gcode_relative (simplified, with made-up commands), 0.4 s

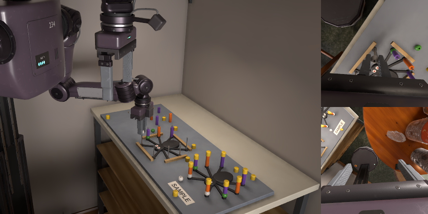R 454 -234 497, 0 0 -100, 0 -100 0, 110. L 352 309 91, 0 0 -100, 24 97 0, 17. Base. Camera 694 -865 745, -20 89 -40, 97 24 4

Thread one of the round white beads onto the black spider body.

T2 G91 G1 X1.1 Y-0.3 Z-37.5 A0.0 B0.0 C0.0 S0.0
